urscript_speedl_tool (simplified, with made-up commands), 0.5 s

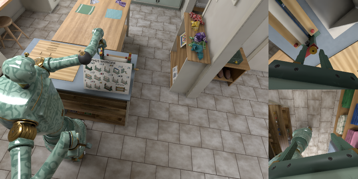R -243 947 179, 0 100 0, 12 0 -99, 110. L -225 1010 1043, 0 100 0, -87 0 -49, 40. Base. Camera 1219, 7 84 54, 100 -9 0

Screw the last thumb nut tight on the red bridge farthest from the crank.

right: speedl(in_tool([0.000, 0.000, 0.000, 0.00, 0.00, 0.00]), a=5)
right: rq_move(0)
left: speedl(in_tool([0.000, -0.001, 0.000, 0.00, 0.00, -1.97]), a=5)
left: rq_move(163)
set_base([0.000, 0.000, 0.000])
